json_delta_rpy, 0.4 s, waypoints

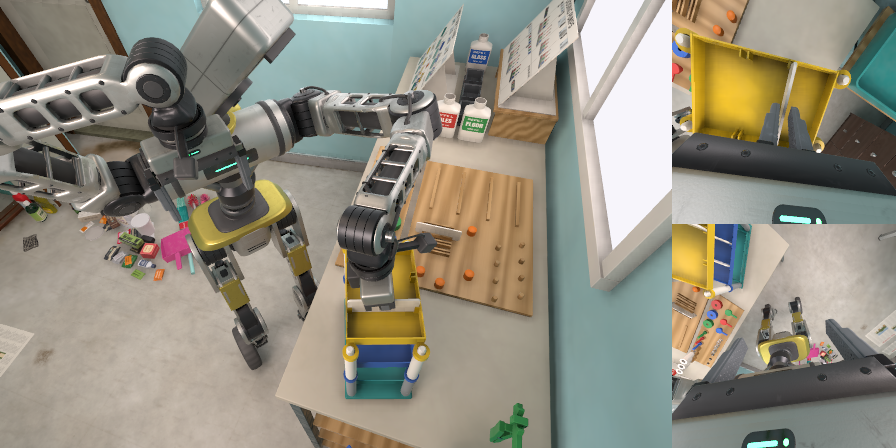R 282 -74 499, 0 0 -100, 0 -100 0, 110. L 507 113 319, 10 17 -98, 85 -53 0, 14. Base. Camera 737 -102 929, -54 30 -78, 52 85 -4

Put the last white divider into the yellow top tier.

{"right": {"position": {"x": -0.4, "y": -0.3, "z": -0.1}}, "left": {"position": {"x": -17.4, "y": 32.4, "z": 52.2}, "rotation": {"roll": -0.8, "pitch": 0.9, "yaw": -1.9}}, "base": {"forward": 0.1, "left": 0.0, "turn_left": 0.0}}
